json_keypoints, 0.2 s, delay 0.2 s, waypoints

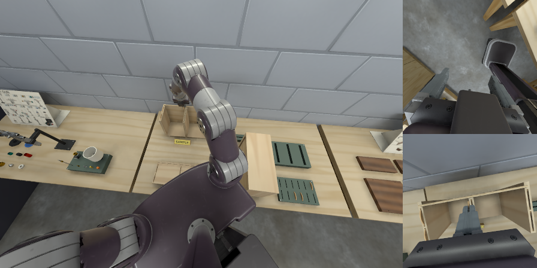R 570 -289 1057, 25 -21 -95, -64 -77 0, 2. L 105 463 1079, 0 0 -100, 1 -100 0, 94. Base. Head -34 60. Camera -3 -36 1738, 41 -28 -87, -57 -82 0
{"right": {"points": [539.5, -264.2, 1170.4, 576.8, -280.3, 1057.0, 562.5, -297.7, 1056.9]}, "left": {"points": [105.2, 463.2, 1198.9, 105.7, 406.2, 1078.9, 105.0, 520.2, 1078.9]}, "base": [0.0, 0.0, 0.000], "head": [-0.601, 1.050]}

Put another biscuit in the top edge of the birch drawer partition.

{"right": {"points": [540.5, -263.7, 1146.6, 578.1, -280.5, 1033.4, 565.2, -296.4, 1033.3]}, "left": {"points": [104.7, 462.7, 1199.1, 104.6, 405.8, 1079.0, 104.6, 519.8, 1079.1]}, "base": [0.6, 0.2, 0.000]}
